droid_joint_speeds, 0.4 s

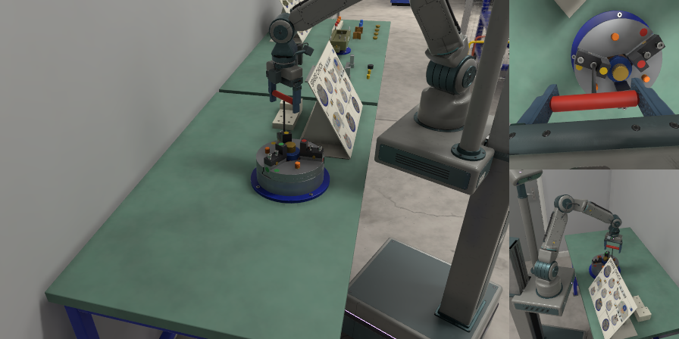R joints -79 31 -46 101 26 59 125, 414 352 1079, 0 0 -100, -98 21 0, 95. Torso joints 595. Base. Camera -357 1366 1679, 56 -62 -55, -76 -65 -4

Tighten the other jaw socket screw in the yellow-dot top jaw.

[0.29, -0.14, 0.42, -0.03, -0.30, -0.03, -1.45, 0.23, 0.000, 0.000, 0.000, 0.000]
